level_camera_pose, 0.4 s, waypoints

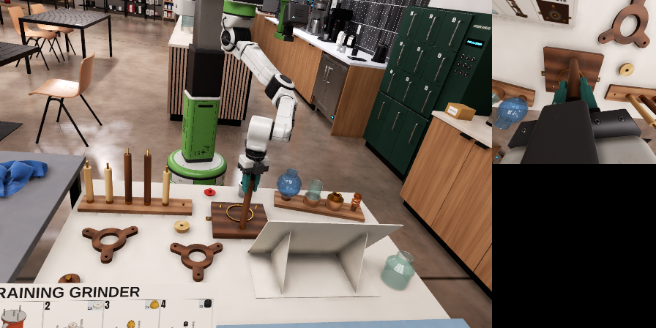R 102 608 979, 0 100 0, -90 0 -43, 25. Base. Camera 818, 7 47 88, 99 -15 0
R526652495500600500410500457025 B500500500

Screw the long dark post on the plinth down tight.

R525652495500600500410500544000
